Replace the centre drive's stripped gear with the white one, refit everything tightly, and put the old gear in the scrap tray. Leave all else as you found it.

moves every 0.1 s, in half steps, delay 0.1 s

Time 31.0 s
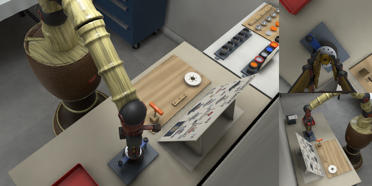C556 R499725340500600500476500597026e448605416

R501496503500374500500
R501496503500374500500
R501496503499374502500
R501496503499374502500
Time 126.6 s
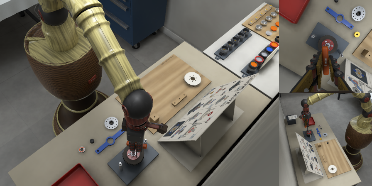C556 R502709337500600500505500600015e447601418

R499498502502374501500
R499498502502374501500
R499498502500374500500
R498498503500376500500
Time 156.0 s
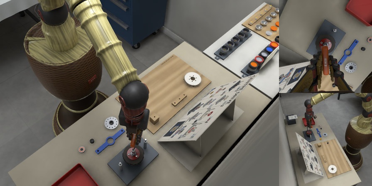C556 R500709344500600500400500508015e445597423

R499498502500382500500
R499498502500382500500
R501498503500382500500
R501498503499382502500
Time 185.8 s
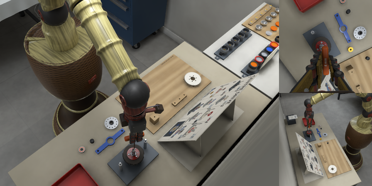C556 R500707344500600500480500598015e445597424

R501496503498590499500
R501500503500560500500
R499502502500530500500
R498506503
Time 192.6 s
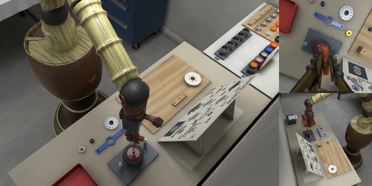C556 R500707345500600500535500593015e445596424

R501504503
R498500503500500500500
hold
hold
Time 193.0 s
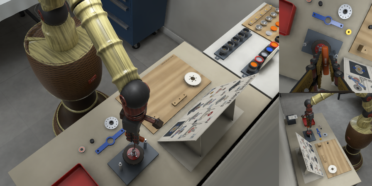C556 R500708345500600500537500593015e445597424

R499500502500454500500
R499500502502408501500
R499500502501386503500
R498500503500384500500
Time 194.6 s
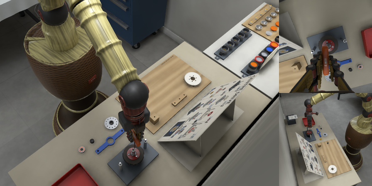C556 R500708344500600500413500451015e445597423

R498492503
R498484503
R499482502
R499484502
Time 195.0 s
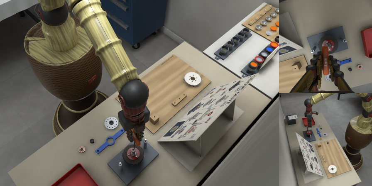C556 R500707344500600500413500451015e445596424

R495492504
R490494505
R483498504
R477498500
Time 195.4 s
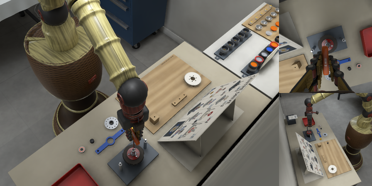C556 R498706345500600500413500451015e444596424

R475498492
R477498484
R485500479
R492502479499500502500
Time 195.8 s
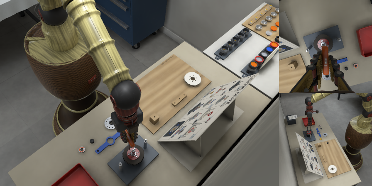C556 R494706342501600500413501451015e442595423

R499502483
R502500489
R501500498
hold
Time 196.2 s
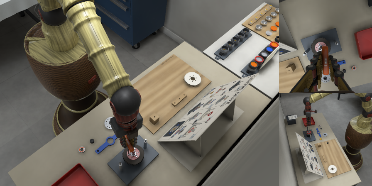C556 R494707338500600500413500451015e443597421

hold
hold
hold
R501498503
R501498503
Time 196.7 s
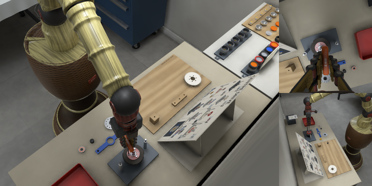C556 R494708339500600500413500451015e443598421

R501500503
hold
R500502504
R498504503
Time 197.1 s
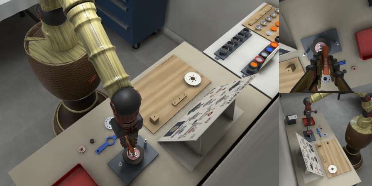C556 R494708338500600500413500451015e443598420

R498504503
hold
hold
R501496503
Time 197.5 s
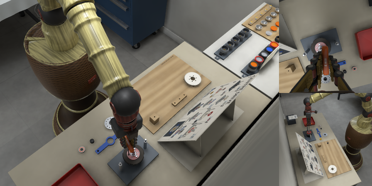C556 R494709339500600500413500451015e443598420

R501492503500506500500
R499490502500538500500
R498492503499568497500
R497496505499556497500
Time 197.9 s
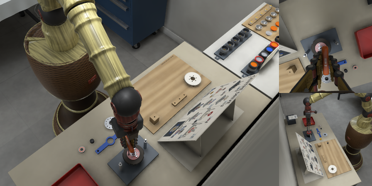C556 R494708338500600500408500460015e443598420

R499500506500524500500
R501502503
R502506501
hold
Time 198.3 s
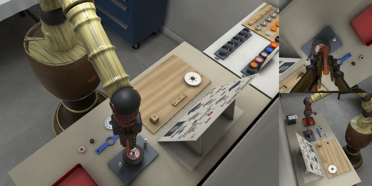C556 R494709339500600500401500484015e443598420

hold
R498500503500456500500
R498500503500410500500
R499500502500388500500
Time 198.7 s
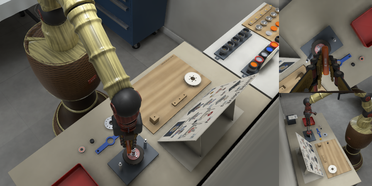C556 R494709338500600500406500465015e443598420

R499500502500386500500
R501500503500386500500
R501500503500384500500
R501500503500384500500
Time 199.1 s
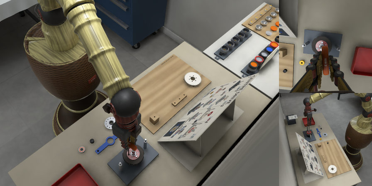C556 R494709338500600500450500413015e443598420

R501500503500386500500
R501500503500386500500
R500500504500386500500
R500500504500386500500
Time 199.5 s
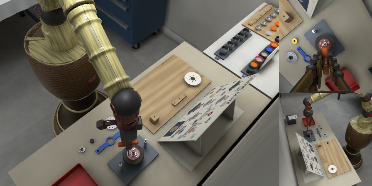C556 R494709338500600500528500404015e443599420

R500500504500386500500
R500500504500384500500
R500500504500384500500
R500500504500386500500
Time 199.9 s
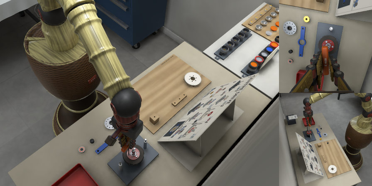C556 R494709338500600500593500463015e443598420

R500500504500394500500
R500500504500430500500
R500500504500470500500
hold
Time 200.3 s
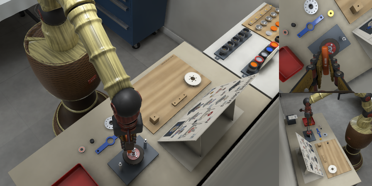C556 R494709338500600500598500520015e443598420

hold
R498492503500510500500
R498484503498526499500
R498484503498562499500
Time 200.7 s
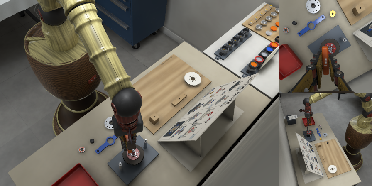C556 R494709338500600500598500518015e443598420

R498486503498596499500
R498496503501614498500
R499498502501618498500
R499498502500618500500
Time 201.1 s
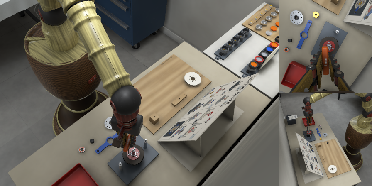C556 R494707339500600500593500463015e443597421

R501496503500620500500
R501496503500620500500
R498496503500620500500
R498498503500618500500
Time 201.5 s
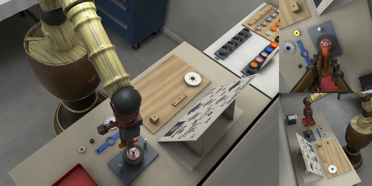C556 R494707338500600500534500406015e443598420

R498496503498620499500
R498496503498620499500
R498496503500620500500
R500498504500618500500
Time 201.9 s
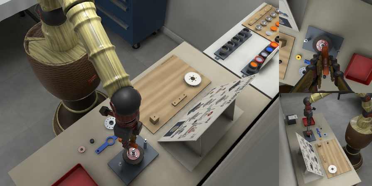C556 R494708338500600500452500412015e443598421

R500498504500620500500
R500496504498620499500
R498496503499620497500
R498496503499620497500
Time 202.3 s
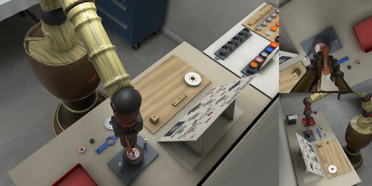C556 R494708339500600500402500478015e443598420

R500496504500620500500
R501496503500618500500
R501496503500618500500
R500498504498620499500
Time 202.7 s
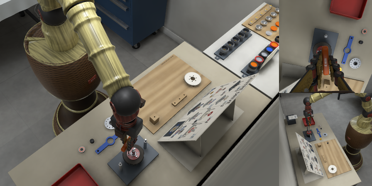C556 R494708339500600500419500558015e443598420

R500496504498620499500
R500496504498620499500
R501496503500614500500
R501498503500590500500
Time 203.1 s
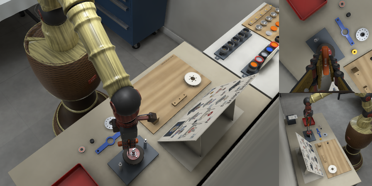C556 R494708339500600500500500600015e443598421

R501500503500560500500
R500502504498530499500
R498504503498512499500
hold
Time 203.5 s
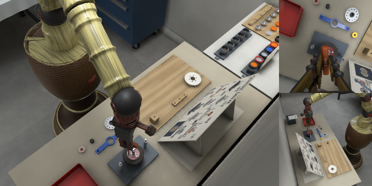C556 R494709339500600500536500593015e443598420

R499500502
hold
R501500503
R501500503500492500500
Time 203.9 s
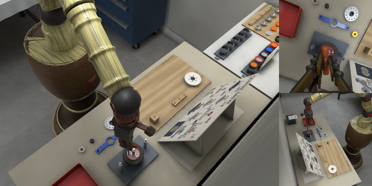C556 R494709339500600500538500593015e443598420

R500500504500450500500
R498500503500404500500
R498498503500378500500
R498498503500374500500
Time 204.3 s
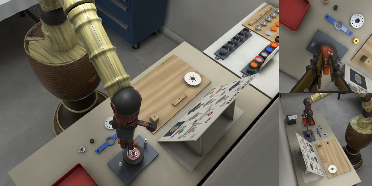C556 R494709339500600500506500600015e443598420

R498498503500374500500
R499498502500374500500
R499498502500374500500
R499498502500374500500
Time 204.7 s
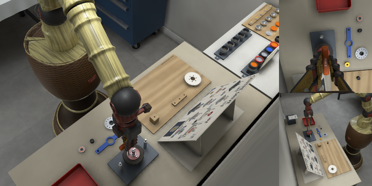C556 R494709339500600500419500559015e443598420

R499498502500374500500
R499498502500374500500
R501498503500376500500
R501498503500376500500
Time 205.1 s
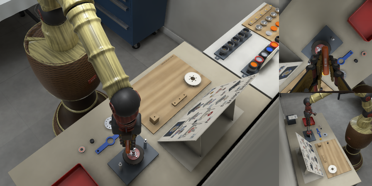C556 R494709339500600500401500485015e443598420

R501498503499374502500
R501498503500374500500
R501498503500374500500
R501498503500374500500
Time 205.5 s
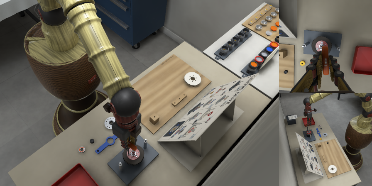C556 R494709338500600500449500414015e443598420

R501498503500374500500
R501498503500376500500
R501498503500376500500
R500500504500374500500
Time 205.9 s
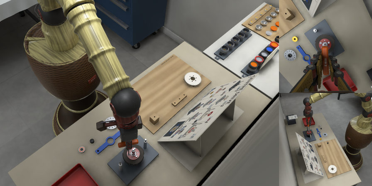C556 R494709338500600500544500410015e443598420

R501498506500374500500
R501498506500374500500
R500498504500374500500
R500498504500382500500
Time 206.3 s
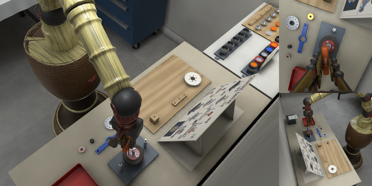C556 R494709338500600500598500478015e443598420

R500498504500424500500
R500498504500470500500
hold
hold
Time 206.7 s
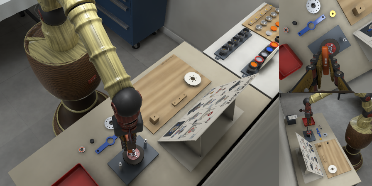C556 R494709339500600500597500523015e443598420

R498490503501510498500
R498484503501526498500
R499484502500562500500
R499490502500596500500
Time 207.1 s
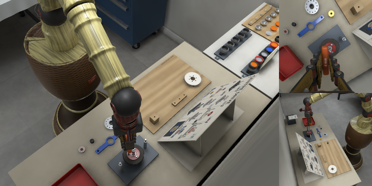C556 R494708338500600500599500515015e443598420

R501496503498616499500
R499496502498620499500
R498496503500620500500
R498496503500618500500
